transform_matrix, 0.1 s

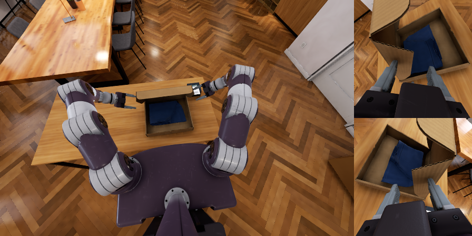R 540 -224 281, 14 76 -64, 79 31 53, 64. L 534 211 281, 15 -76 -64, -81 28 -52, 67. Base. Camera 7 -9 1004, 45 -7 -89, -14 -99 0
right matrix: -0.602 0.787 0.136 0.540 0.577 0.311 0.755 -0.224 0.552 0.533 -0.641 0.281; gripper: 0.064
left matrix: -0.574 -0.805 0.150 0.534 -0.592 0.281 -0.755 0.211 0.566 -0.522 -0.638 0.281; gripper: 0.067
base: 0.000 0.000 0.000

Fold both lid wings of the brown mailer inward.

right matrix: -0.677 0.733 0.067 0.541 0.551 0.445 0.705 -0.225 0.487 0.515 -0.706 0.282
left matrix: -0.647 -0.759 0.076 0.536 -0.574 0.418 -0.704 0.213 0.503 -0.499 -0.706 0.282
